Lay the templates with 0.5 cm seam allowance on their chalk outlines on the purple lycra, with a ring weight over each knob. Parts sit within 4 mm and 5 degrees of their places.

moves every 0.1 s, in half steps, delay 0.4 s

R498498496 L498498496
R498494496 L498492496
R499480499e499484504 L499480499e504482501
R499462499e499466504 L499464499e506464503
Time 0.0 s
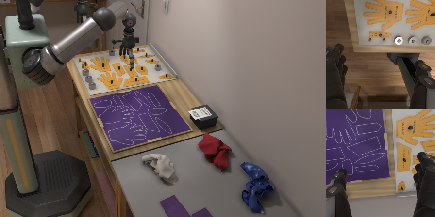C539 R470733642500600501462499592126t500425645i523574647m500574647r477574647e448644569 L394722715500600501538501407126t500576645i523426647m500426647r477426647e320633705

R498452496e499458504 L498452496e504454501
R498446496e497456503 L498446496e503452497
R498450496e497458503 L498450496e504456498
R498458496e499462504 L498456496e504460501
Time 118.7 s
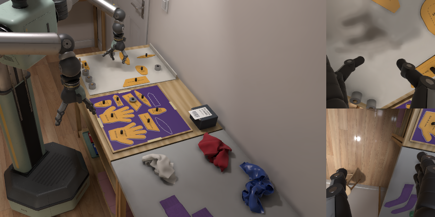C539 R430713491500600501575499567126t500425645i523574647m500574647r477574647e360627469 L447777715500600499591500458061t500540645i523399631m500461647r477398629e384675738

L462508600503496499500e484496500
L469518579e497498501
L479526550e506502501
L488524525e506508501
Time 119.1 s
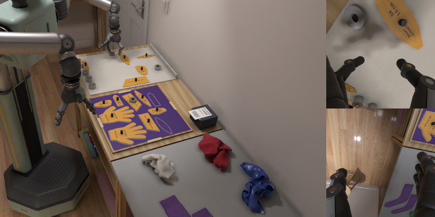C539 R430714491500600501575499567126t500425645i523574647m500574647r477574647e360627469 L437777741500600499592500462061t500540645i523399631m500461647r477398629e371675739

hold
hold
L498496499
hold
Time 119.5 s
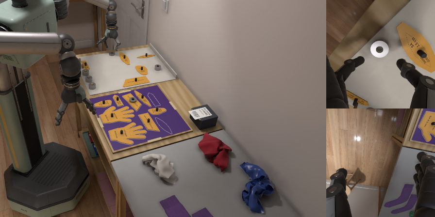C539 R430714491500600501575500567126t500425645i523574647m500574647r477574647e360627469 L431781759500600500593500463061t500540645i523399631m500461647r477398629e369675739

L498506499t500496500i500498498m500504500
L499520497500498500500t500495500m500505500
L501530498t500495500m500505500
L501532498t500495500m500505500
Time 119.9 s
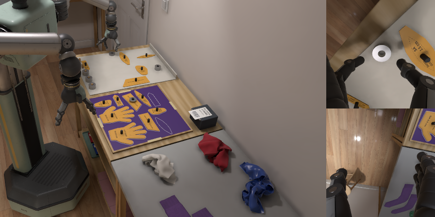C539 R430713491500600501575499567126t500425645i523574647m500574647r477574647e360627469 L430783760500600500593500463061t500540645i523399631m500461647r477398629e369676739

L499526497t500495500m500505500
L498516499t500495500m500505500
L498508499500500500500t500495500m500505500
Lt500495500m500505500
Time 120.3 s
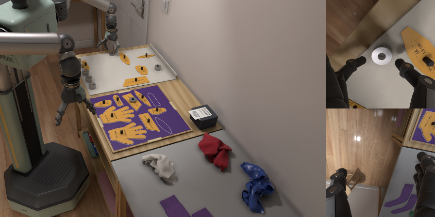C539 R430714491500600501575500567126t500425645i523574647m500574647r477574647e360627469 L430787760500600500593500464054t500536645i523400632m500465647r477398629e371676739

Lt500495500m500505500
Lt500495500m500506500
Lt500497499m500506498
Lt500493498i500500499m500513496r500503503
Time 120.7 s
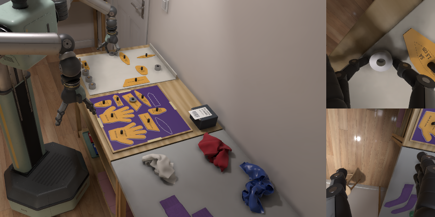C539 R430714491500600501575500567126t500425645i523574647m500574647r477574647e360627469 L431792760500600500593500464043t500531645i523400632m500471647r477398629e374677739

Lt500488496i500503503m500520493r500506505
Lt500487496i500506505r500506505
Lt500487496i500506504m500520493r500506505
Li500506504m500520494r500506505
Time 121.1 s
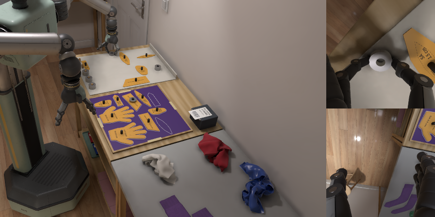C539 R430714491500600501575500567126t500425645i523574647m500574647r477574647e360627469 L431792760500600500593500464038t500529645i523400632m500473647r477398629e374677739

Li500504503r500507505
Li500506504
hold
L497496498i500502501r500504502
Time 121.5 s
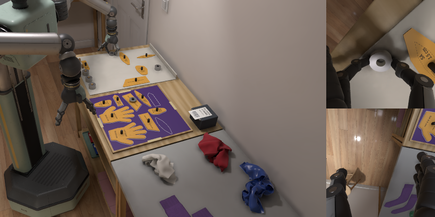C539 R430714491500600501575500567126t500425645i523574647m500574647r477574647e360627469 L431792760500600500593500464036t500528644i523408638m500474646r477404635e374677739

Li500501501r500504502
Li500502501r500505503
Li500501501r500505503
Li500499499
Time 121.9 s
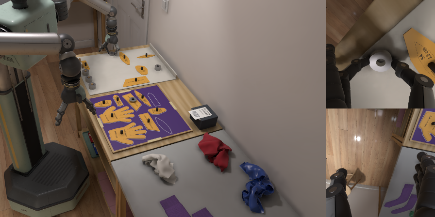C539 R430714491500600501575500567126t500425645i523574647m500574647r477574647e360627469 L431792760500600500593500464036t500528644i523414642m500474646r477411640e374677739

L497494498i500499499
L497480496i500498499
L497464496
L501448487e479496500
L503442470
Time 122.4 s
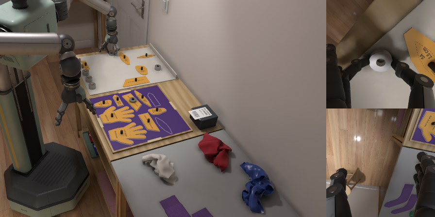C539 R430714491500600501575500567126t500425645i523574647m500574647r477574647e360627469 L430792760500600500593500464036t500528644i523413641m500474646r477417643e373677739

L509448434
L515462400e491500500
L521476381e509498500
L520490378e533488502
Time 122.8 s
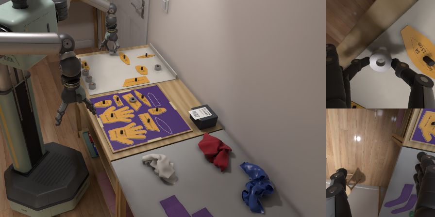C539 R430713491500600501575500567126t500425645i523574647m500574647r477574647e360627469 L431785758500600500593500464036t500528644i523413642m500474646r477418644e370676739

L518498377e540490502
L519498376e553500500
L519496376e564506497
L519498376
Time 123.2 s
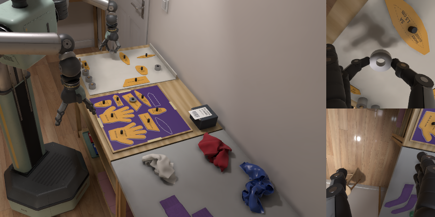C539 R430714491500600501575500566126t500425645i523574647m500574647r477574647e360627469 L434776739500600501593500464036t500528644i523413641m500474646r477418644e368675739

L519496376
L518496375
L518498377
L520498378
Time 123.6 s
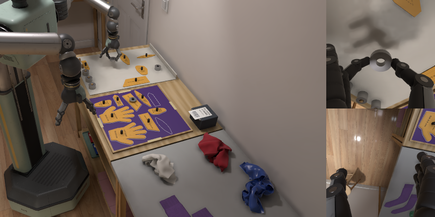C539 R430713491500600501575500567126t500425645i523574647m500574647r477574647e360627469 L439776712500600501593500464036t500528644i523413641m500475646r477418644e379674739

L520496378
L519496376
L518498377e621492419
L519498376e616488407
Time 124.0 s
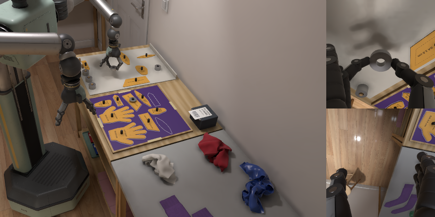C539 R430714491500600501575500567126t500425645i523574647m500574647r477574647e360627469 L444776684500600501593500464036t500528644i523413641m500475646r477418644e401674734

L520496378e603494398
L518496379499500502500e589498394
L519496389
L515498403
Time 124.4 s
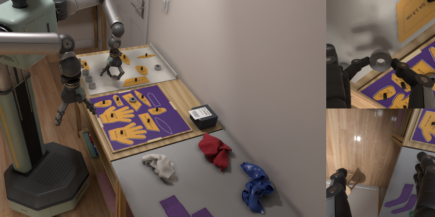C539 R430714491500600501575500567126t500425645i523574647m500574647r477574647e360627469 L449777657500600500593500464036t500528644i523413641m500475646r477418644e428674719

L511498424
L506498448
L503498474
hold
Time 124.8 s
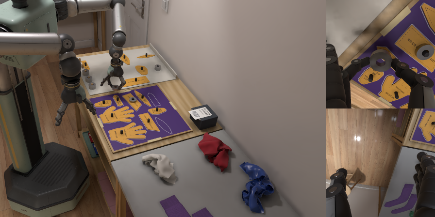C539 R430714491500600501575499567126t500425645i523574647m500574647r477574647e360626469 L454776631500600500593500464036t500528644i523413641m500475646r477418644e448673696

hold
hold
hold
hold
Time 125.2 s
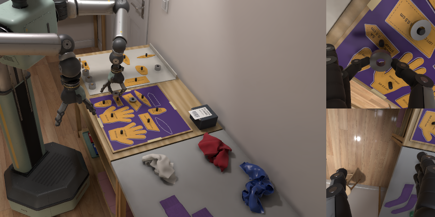C539 R430714491500600501575499567126t500425645i523574647m500574647r477574647e360627469 L456776618500600500593500464036t500528644i523413641m500475646r477418644e453674684

L499498502
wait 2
L503504511
L507510520
L506516522
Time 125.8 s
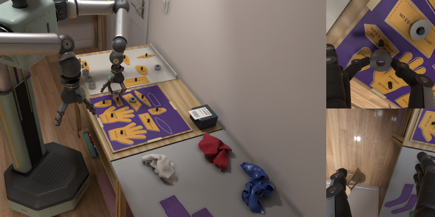C539 R430714491500600501575499566126t500425645i523574647m500574647r477574647e360627469 L457776619500600500593500464036t500528644i523413641m500475646r477418644e453674685

L504522521
L501526514
L500526504
L500528500
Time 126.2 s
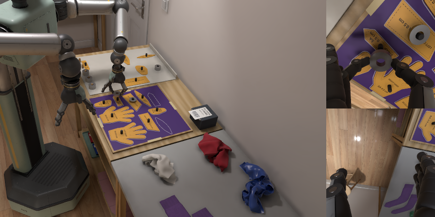C539 R430714491500600501575499567126t500425645i523574647m500574647r477574647e360627469 L458778621500600500593500464036t500528644i523413641m500475646r477418644e453675687

L497530501
L497524501
L497514501
L497506501
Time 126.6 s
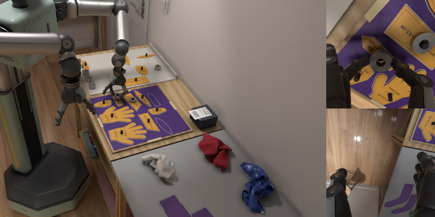C539 R430714491500600501575499567126t500425645i523574647m500574647r477574647e360627469 L459784624500600500593500464036t500528644i523413641m500475646r477418644e452678688

L497500501
hold
hold
Lt500490498m500515496
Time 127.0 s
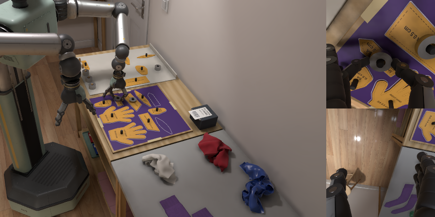C539 R430714491500600501575499567126t500425645i523574647m500574647r477574647e360627469 L458789624500600500593500464036t500528644i523413641m500475646r477418644e452681687

Lt500497499i500499500m500505499
Lt500501500m500499500
hold
Lt500501500i500500501
Lt500501500i500502501m500500499
Lt500503500i500501501m500498500
Lt500505500i500495497m500495500r500493496
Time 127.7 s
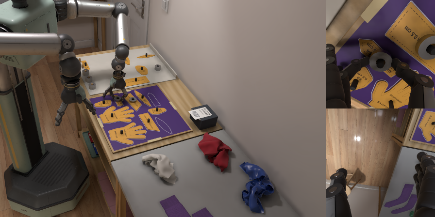C539 R430714491500600501575499567126t500425645i523574647m500574647r477574647e360627469 L458789624500600500593500464038t500529645i523413641m500473647r477418644e452681687

Li500487491r500488493
Lt500502500i500490493r500488492
Lt500501500i500489491r500491493
Li500492494r500492494
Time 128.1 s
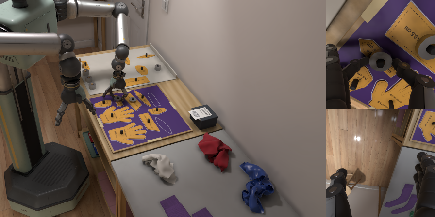C539 R430714491500600501575499567126t500425645i523574647m500574647r477574647e360627469 L458789624500600500593500464041t500530645i523416643m500472646r477418644e452681687

Lr500492493
Li500496497r500494495
hold
Lt500502500m500498500r500496496
